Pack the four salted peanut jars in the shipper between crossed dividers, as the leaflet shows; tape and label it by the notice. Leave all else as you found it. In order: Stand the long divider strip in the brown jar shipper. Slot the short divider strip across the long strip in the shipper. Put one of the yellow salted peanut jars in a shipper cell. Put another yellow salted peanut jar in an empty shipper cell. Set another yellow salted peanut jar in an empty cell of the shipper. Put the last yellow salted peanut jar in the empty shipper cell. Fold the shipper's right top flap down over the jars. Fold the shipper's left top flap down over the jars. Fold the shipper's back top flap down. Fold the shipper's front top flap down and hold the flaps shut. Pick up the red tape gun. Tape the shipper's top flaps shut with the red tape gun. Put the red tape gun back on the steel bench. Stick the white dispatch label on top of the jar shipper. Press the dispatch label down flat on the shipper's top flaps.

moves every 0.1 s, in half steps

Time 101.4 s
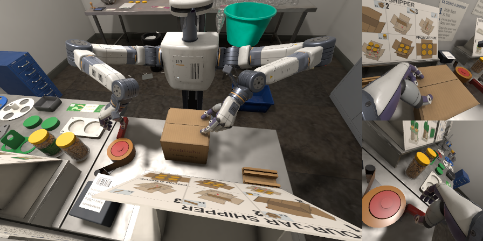C550 R421636357500600500400500500045t515516624i521577625m504577625r488577622l472579609e388580414 L515619345430570509514502599033t519486624i516420625m506457573r490459565l479461559e627584402

R480500502 L478508500 B500510500
R476500502 L478508500e479482486 B500511500
R474502503 L476508500 B500512500
R474502503 L474508501 B500513500
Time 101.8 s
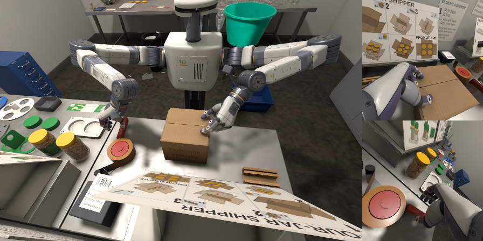C550 R421636357500600500400500500045t515516624i521577625m504577625r488577622l472579609e390582416 L515619345430570509514502599033t519486624i516420625m506457573r490459565l479461559e629581399

R474500503 L472508501 B500513500
R472500503 L472508501 B500514500
R468500504 L469508499 B500514500
R468500504e486500523 L467508500 B500515500
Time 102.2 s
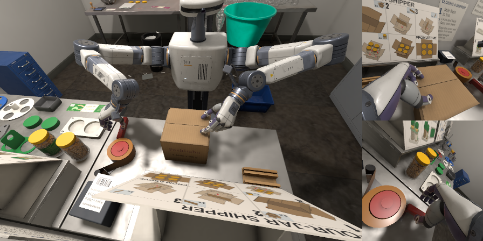C550 R421636357500600500400500500045t515516624i521577625m504577625r488577622l472579609e393583419 L515619345430570509514502599033t519486624i516420625m506457573r490459565l479461559e630578394

R468500504 L465508500 B500516500
R466500504 L466508502 B500516500
R466500504 L466508502e467484477 B500516500
R464502504 L464508501e465482478 B500517500
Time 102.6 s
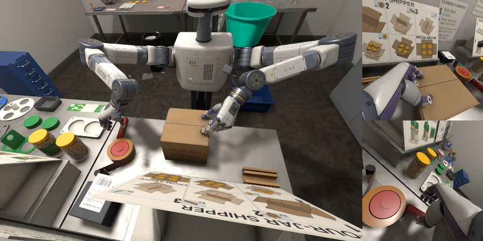C550 R421636357500600500400500500045t515516624i521577625m504577625r488577622l472579609e397583423 L515619345430570509514502599033t519486624i517420625m506457573r490459565l479461559e632576389

R464502504 L464508501 B500517500
R464502504 L464508503 B500517500
R464500504 L464508503 B500517500
R464500504 L462508503 B500517500
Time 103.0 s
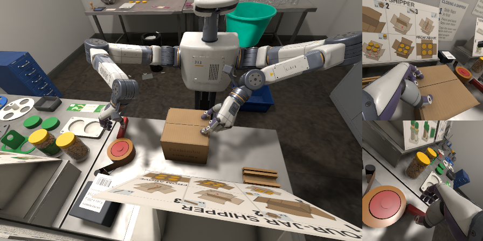C550 R421636357500600500400500500045t515516624i521577625m504577625r488577622l472579609e401585426 L515619345430570509514502599034t519487624i517420625m506457573r490459565l479461559e633573384

R464500504 L462508501 B500517500
R464502504 L462508501 B500517500
R464502504 L464508503e462488482 B500517500
R464500504 L464508503 B500516500
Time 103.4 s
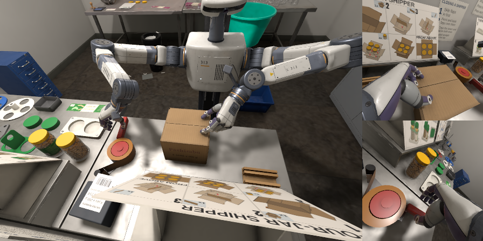C550 R421636357500600500400500500045t515516624i521577625m504577625r488577622l472579609e406587429 L515619345430570509514502599034t519487624i517420625m506457573r490459565l479461559e633571379

R466500504 L464508503 B500516500
R468502504 L466508502 B500516500
R468502504 L466508502 B500516500
R468500504 L467508500 B500515500
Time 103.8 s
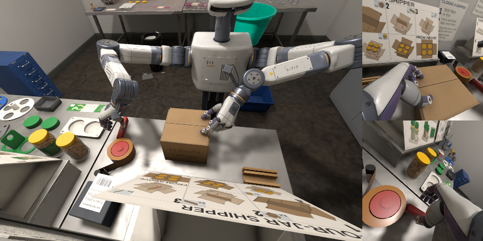C550 R421636357500600500400500500045t515516624i521577625m504577625r488577622l472579609e411589432 L515619345430570509514502599034t519487624i517419625m506457573r490459565l479461559e634570375

R470500503 L470508501 B500514500
R470500503 L470508501 B500513500
R472502503 L472508501e468494492 B500512500
R474502503 L472508501 B500512500
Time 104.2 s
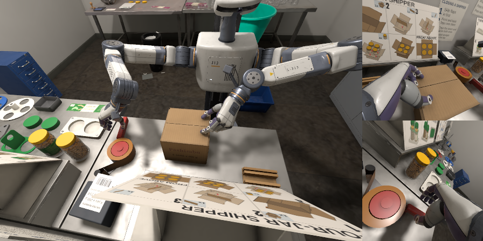C550 R421636357500600500400500500045t515516624i521577625m504577625r488577622l472579609e415591434 L515619345429570509514502599034t519487624i517419625m506457573r490459565l479461559e634569372

R476502502 L474508501 B500512500
R478500502 L476508500 B500511500
R480500502 L478508500 B500509500
R482500501 L480508500 B500508500
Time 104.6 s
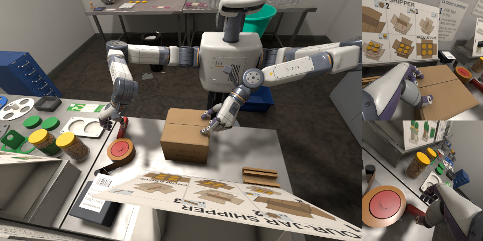C550 R421636357500600500400500500045t515516624i521577625m504577625r488577622l472579609e419592435 L515619345430570509514502599035t519487624i516419625m506457573r490459565l479461559e634569370

R484502501 L482508499 B500507500
R486502501 L484508499 B500507500
R488502502 L486508499 B500506500
R490500502 L487508498 B500504500
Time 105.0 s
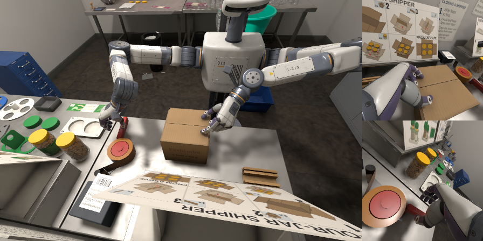C550 R421636357500600500400500500045t515516624i521577625m504577625r488577622l472579609e421593436 L515619345430570509514502599035t519487624i516419625m506457573r490459565l479461559e634569368

R492500499 L491508498 B500503500
R494502499 L493508497 B500502500
hold
L495508497
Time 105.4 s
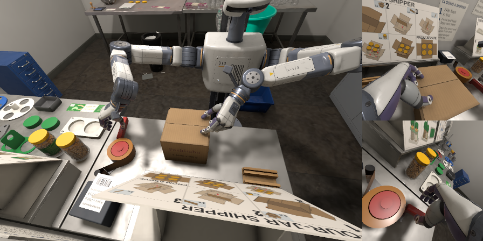C550 R421636357500600500400500500045t515516624i521577625m504577625r488577622l472579609e422593436 L515619345430570509514502599035t518488624i516419625m506457573r490459565l479461559e634569368

hold
hold
R502522498500502500500 L498502498
R504542499 L498504498
R504552499500502500500 L496506499
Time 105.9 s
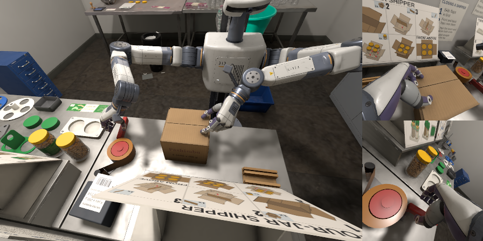C550 R421639357500600500400500501045t515516624i521577625m504577625r488577622l472579609e422595436 L515619345430570509514502599035t518488624i516419625m506457573r490459565l479461559e634569368

R502548498500502500500
R500548498
R500546500t500506500i500494500m500495500r500494500l500494500
R500538500t500512500i500488500m500489500r500488500l500488500
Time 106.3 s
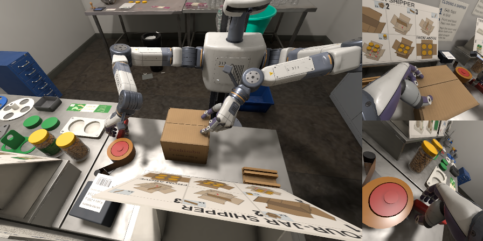C550 R422650357500600500400500502043t515518624i521575625m504575625r488576622l472578609e421597436 L515619345430570509514502599035t518488624i516419625m506457573r490459565l479461559e634569368

R500528500t500512500i500488500m500489500r500488500l500488500
R500516498t500505500i500498500m500496500r500495500l500495500
Rt501508498i500496499m500499500r500495500l500496500
Rt502519494i500489497m500495499r500497500
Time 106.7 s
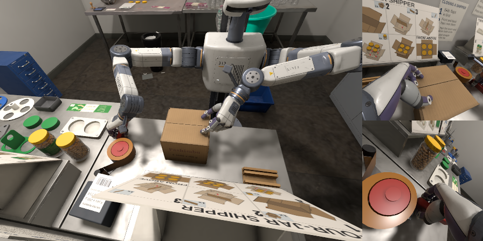C550 R422653357500600500400500502022t515529624i521566625m504566625r488565622l472567609e421598435 L515619345430570509514502599035t518488624i516419625m506457573r490459565l479461559e634569368

Rt502521493i500487497m500494498r500497499l500496500
Rt503528488i499484494m500492497r500494498
Rt503528488i499484494
Rt503530487i499483494m500492497l501498500
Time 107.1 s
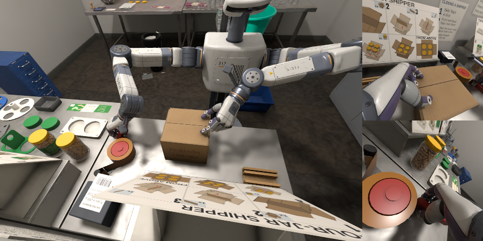C550 R422654357500600500400500502016t515532623i521563625m504564624r487564622l472564609e421598435 L515619345430570509514502599035t518488624i516419625m506457573r490459565l479461559e634569368

Rl501498500
Rl501497499
hold
hold
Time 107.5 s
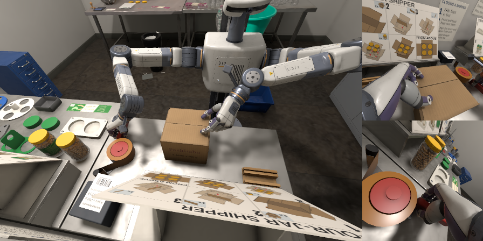C550 R422653357500600500400500502016t516532623i521563625m504564624r487563622l472563609e421598435 L515619345430570509514502599035t518488624i516419625m506457573r490459565l479461559e634569368

Rl500499500
hold
R498500500
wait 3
R505490495502506489500
R513482492504512477500
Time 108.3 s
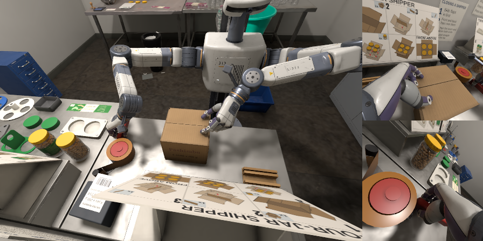C550 R423652356505600501400505504016t516532624i521563625m504563624r487563621l472562609e421598435 L515619345430570509514502599035t518488624i516419625m506457573r490459565l479461559e634569368

R518474487507516470500
R520472486506516466500
R522470486506516466500t502530487m501493498l501498500
R522470486506518464500
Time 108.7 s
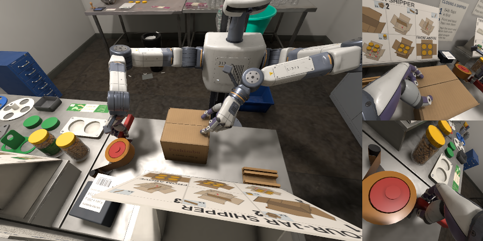C550 R428647354527596503405526516016t516532624i521563625m504563624r487562621l473561609e423596431 L515619345430570509514502599035t518488624i516419625m506457573r490459565l479461559e633569368

R522470486506518464500e510486478
R522470486506516464500e510486478
R520472486504518465500e510486478
R519474482502520467500e509494480
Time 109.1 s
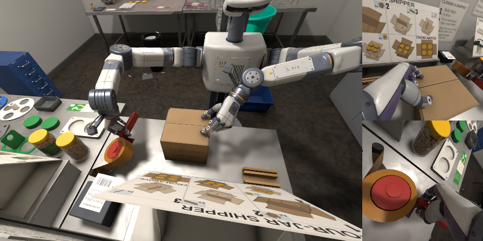C550 R433641351550586501417548530016t517532624i521564625m504563625r487561621l473560609e425593426 L515619345430570509514502599035t518488624i516419625m506457573r490459565l479461559e633569368

R517478481501524469500
R516480477499526470500t499529487i500481494
R514482475495528472500
R514482475495528474500
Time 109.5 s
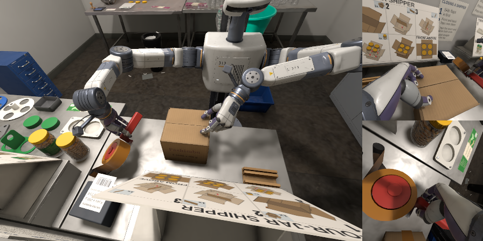C550 R437636346565575489435563543016t517533624i522564626m504563625r487561621l473560609e426593423 L515619345430570509514502599035t518488624i516419625m506457573r490459565l479461559e633568368

R516482475495528474500
R516482475495528472500
R516482475493528473500
R516482475495528474500
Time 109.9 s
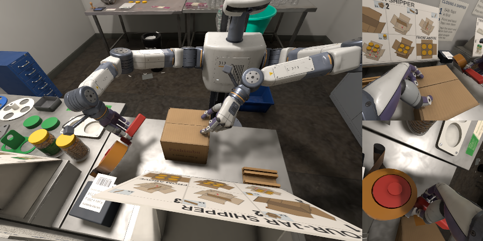C550 R441632340574561473458574552016t518533623i522564626m504563625r487561621l473560609e427595422 L515619345430570509514502599035t518488624i516419625m506457573r490459565l479461559e633568368

R516484475495528474500t497528487i498480492r501498500
R516482475495528474500
R512482475493530475500
R508480476493530475500r500496499
